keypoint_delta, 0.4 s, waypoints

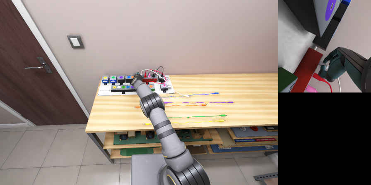R 19 586 749, 61 40 69, -74 -3 67, 1, tips 14 28 90, 16 46 92, 6 38 53. Base. Camera 646, 0 73 68, 100 0 0

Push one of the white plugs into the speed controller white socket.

R496491495496500503503500497t500499500i500500500m500500500 B500500500
